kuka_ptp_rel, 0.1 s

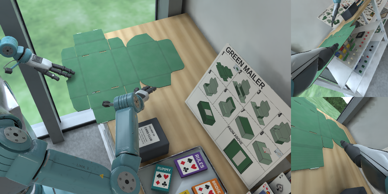R joints 53 39 -64 103 35 -58 35, 527 -127 859, 6 3 -100, 90 44 6, 30, tips 56 104 74, 27 144 97, 5 154 102. L joints -24 50 0 124 57 -39 -22, 337 276 804, 12 -10 -99, -76 63 -16, 30, tips 56 -104 75, 27 -144 97, 5 -153 102. Torso joints 317. Base. Camera 96 -745 1908, 37 49 -79, 80 -60 -1

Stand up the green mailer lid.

R: PTP_REL {A1 0.39, A2 0.01, A3 -0.65, A4 -3.05, A5 2.89, A6 3.78, A7 -4.75}
R: GRIP(29.7)
L: PTP_REL {A1 0.07, A2 -0.35, A3 -1.25, A4 -1.49, A5 0.62, A6 1.62, A7 -1.70}
